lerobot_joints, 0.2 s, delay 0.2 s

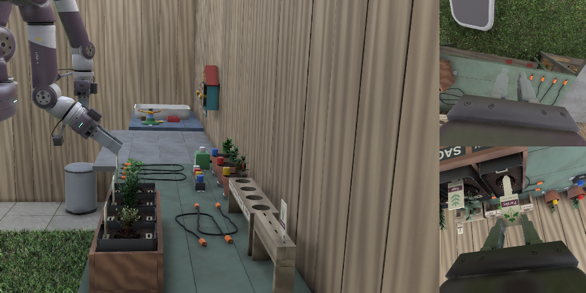R joints -57 37 36 102 60 -51 -4, 410 77 233, 80 0 -60, 0 100 0, 38. L joints 51 12 43 99 -1 26 -50, 272 452 263, 0 1 -100, 0 100 1, 24. Torso joints 870. Base. Camera 510 -1255 495, 14 97 -19, 99 -13 4
{"right_j1.pos": -57.1, "right_j2.pos": 36.7, "right_j3.pos": 36.3, "right_j4.pos": 102.4, "right_j5.pos": 59.6, "right_j6.pos": -50.9, "right_j7.pos": -4.5, "right_grip.pos": 40, "left_j1.pos": 50.8, "left_j2.pos": 11.8, "left_j3.pos": 42.6, "left_j4.pos": 98.8, "left_j5.pos": -0.7, "left_j6.pos": 26.3, "left_j7.pos": -50.3, "left_grip.pos": 25, "t1.pos": 870.4, "forward.pos": 0.0, "left.pos": 0.0, "turn_left.pos": 0.0}

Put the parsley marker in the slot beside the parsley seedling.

{"right_j1.pos": -56.4, "right_j2.pos": 40.2, "right_j3.pos": 38.3, "right_j4.pos": 100.0, "right_j5.pos": 57.4, "right_j6.pos": -52.9, "right_j7.pos": -1.3, "right_grip.pos": 39, "left_j1.pos": 50.8, "left_j2.pos": 11.8, "left_j3.pos": 42.6, "left_j4.pos": 98.8, "left_j5.pos": -0.7, "left_j6.pos": 26.4, "left_j7.pos": -50.3, "left_grip.pos": 25, "t1.pos": 870.4, "forward.pos": 0.0, "left.pos": 0.0, "turn_left.pos": 0.0}
